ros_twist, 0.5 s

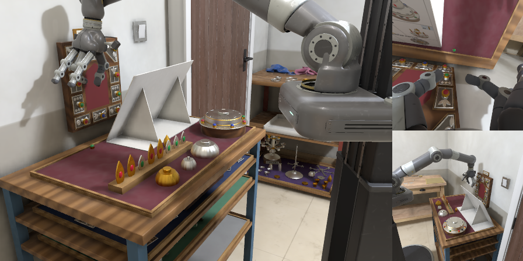R 760 -262 252, 14 7 -99, 34 94 11, 47, tips 0 -44 170, 30 124 157, 0 26 160, -30 124 157. Base. Camera 380 871 486, 2 -94 -34, -100 -2 0

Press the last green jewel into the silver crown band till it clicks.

twist: {linear: {x: 0.022, y: 0.014, z: -0.205}, angular: {x: -0.02, y: -0.02, z: 0.13}}
gripper: {position: 0.028}
thumb: {thumb_x: 0.000, thumb_y: 0.025, thumb_z: -0.011}
index: {index_x: 0.000, index_y: 0.000, index_z: 0.000}
middle: {middle_x: 0.000, middle_y: 0.000, middle_z: 0.000}
ring: {ring_x: 0.000, ring_y: 0.000, ring_z: 0.000}
cmd_vel: {linear: {x: 0.000, y: 0.000}, angular: {z: 0.000}}
